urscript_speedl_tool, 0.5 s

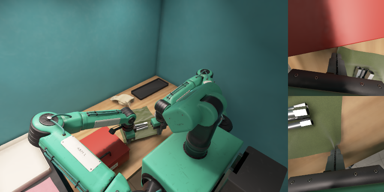R 123 811 691, -1 100 0, 93 1 36, 2. L -63 810 621, 0 100 2, -37 -1 93, 2. Base. Camera 841, 2 61 79, 100 -3 0

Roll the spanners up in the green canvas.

speedl(in_tool([0.044, -0.001, -0.041, -0.02, -0.17, 0.00]), a=5) # right
rq_move(248) # right
speedl(in_tool([0.001, 0.036, -0.041, 0.15, 0.00, 0.00]), a=5) # left
rq_move(249) # left
set_base([0.000, 0.000, 0.000])
